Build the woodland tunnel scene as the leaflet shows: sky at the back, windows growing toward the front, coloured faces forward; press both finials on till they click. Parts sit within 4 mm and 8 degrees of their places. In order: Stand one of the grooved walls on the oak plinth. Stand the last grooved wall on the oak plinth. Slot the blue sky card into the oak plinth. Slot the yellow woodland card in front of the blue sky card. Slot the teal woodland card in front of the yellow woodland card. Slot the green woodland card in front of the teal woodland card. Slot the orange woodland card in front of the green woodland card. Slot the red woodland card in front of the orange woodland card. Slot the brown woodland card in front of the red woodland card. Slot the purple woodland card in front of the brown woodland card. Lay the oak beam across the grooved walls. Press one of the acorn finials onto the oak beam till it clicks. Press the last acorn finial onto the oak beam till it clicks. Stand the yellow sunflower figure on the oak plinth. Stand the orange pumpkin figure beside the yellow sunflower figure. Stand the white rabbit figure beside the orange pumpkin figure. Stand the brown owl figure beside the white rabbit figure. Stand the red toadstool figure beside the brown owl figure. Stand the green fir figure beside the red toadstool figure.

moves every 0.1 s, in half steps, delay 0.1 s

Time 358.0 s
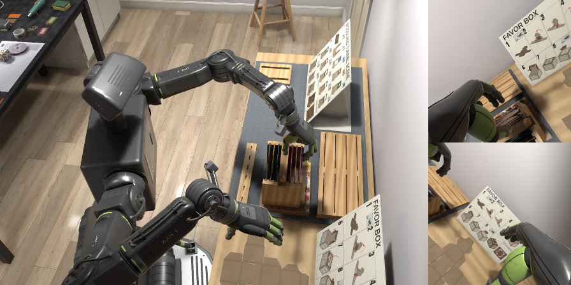C547 R509736391500600499600500508096t515488623i521606624m504606625r487607622l472604602e425703344 L542756474483599501403484517057t515490625i524418626m506417626r490459566l479461560e491720548

L415496534498500476500i500495499
L434498526499500482500
L461500516500500490500
L485500506
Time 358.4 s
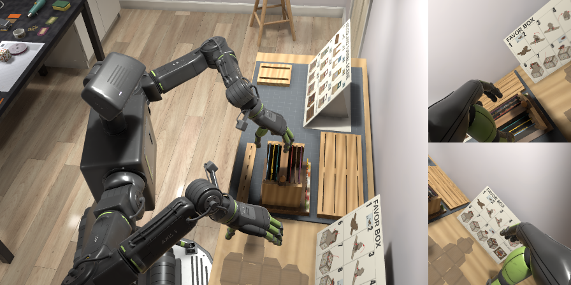C547 R509736391500600499600500508096t515488623i521606624m504606625r487607622l472604602e425703344 L526755480501600500401501516069t515495625i524411625m506411626r490459566l479461560e486720559

hold
hold
hold
hold
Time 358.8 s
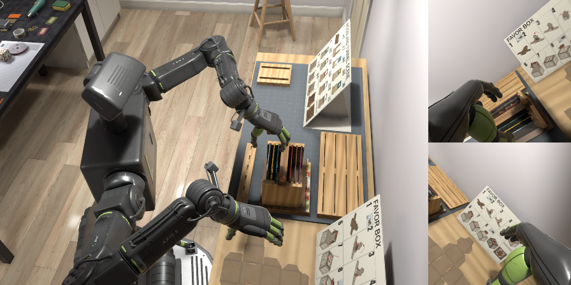C547 R509736391500600499600500507096t515488623i521606624m504606625r487607622l472604602e425703344 L526755480501600501401501516069t515495625i524411625m506411626r490459566l479461560e486720559

hold
hold
hold
hold
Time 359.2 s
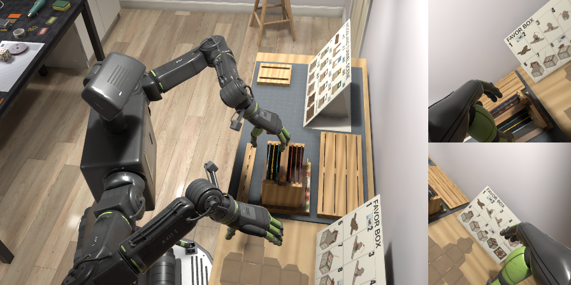C547 R509736391500600499600500507096t515488623i521606624m504606625r487607622l472604602e425703344 L526755481501600501401501516069t515495625i524411625m506411626r490459566l479461560e486720560

hold
hold
hold
hold
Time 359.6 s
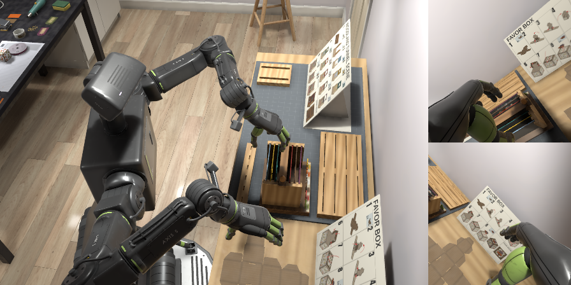C547 R509736391500600499600500507096t515488623i521606624m504606625r487607622l472604602e425703344 L526755480501600501401501516069t515495625i524411625m506411626r490459566l479461560e486720559

hold
hold
hold
hold
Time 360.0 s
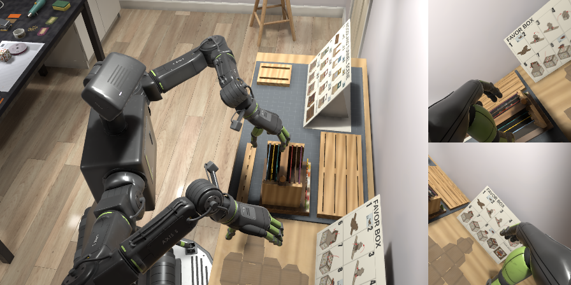C547 R509736391500600499600500507096t515488623i521606624m504606625r487607622l472604602e425703344 L526755480501600501401501516069t515495625i524411625m506411626r490459566l479461560e486720559

done
